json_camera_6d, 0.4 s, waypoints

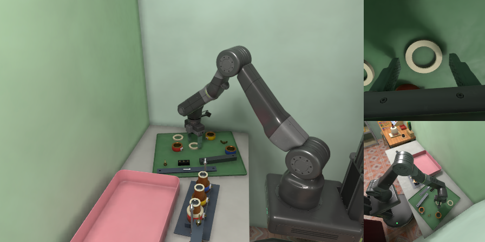R 67 113 1391, 2 88 48, 59 37 -71, 74. Base. Camera 795, -3 -88 -48
{"arm": {"position": [0.067, 0.113, 1.391], "rotation": [0.805, -0.299, 0.512, 0.593, 0.372, -0.714], "gripper": 0.074}, "base": [0.000, 0.000, 0.000]}

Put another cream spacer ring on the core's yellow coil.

{"arm": {"position": [0.067, 0.126, 1.399], "rotation": [0.805, -0.299, 0.513, 0.593, 0.374, -0.713], "gripper": 0.034}, "base": [0.000, 0.000, 0.000]}
